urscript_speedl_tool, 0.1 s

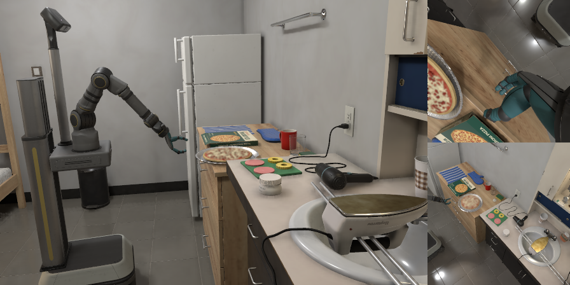R -165 460 1818, 97 19 14, -18 98 -3, 45, tips 13 10 105, 18 68 105, 3 69 105. Base. Camera 493, -1 24 97, 100 3 0

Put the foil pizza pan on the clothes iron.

speedl(in_tool([0.224, 0.033, -0.011, 0.48, 0.03, 0.02]), a=5)
rq_move(111)
set_thumb([0.000, 0.000, 0.000])
set_index([0.000, 0.000, 0.000])
set_middle([0.000, 0.000, 0.000])
set_base([0.000, 0.000, 0.00])
